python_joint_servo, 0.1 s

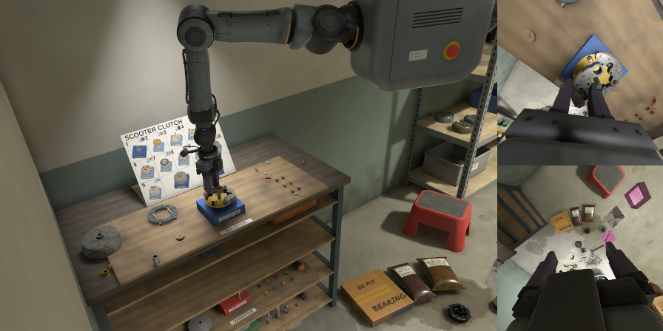R joints -46 124 18 98 -55 18 123, 454 -486 361, 0 0 -100, 0 -100 0, 94. L joints -34 103 -37 102 -17 -1 -27, 180 592 149, 0 0 -100, 79 -62 0, 32. Torso joints 650. Base. Camera -985 657 899, 85 -15 -50, -21 -98 -7
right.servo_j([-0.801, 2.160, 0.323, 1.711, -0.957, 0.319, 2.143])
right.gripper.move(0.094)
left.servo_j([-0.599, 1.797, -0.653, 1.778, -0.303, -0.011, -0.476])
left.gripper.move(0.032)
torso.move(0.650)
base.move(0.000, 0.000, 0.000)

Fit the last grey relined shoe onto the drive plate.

right.servo_j([-0.802, 2.161, 0.323, 1.710, -0.957, 0.319, 2.143])
left.servo_j([-0.616, 1.731, -0.614, 1.717, -0.332, -0.006, -0.538])
left.gripper.move(0.000)
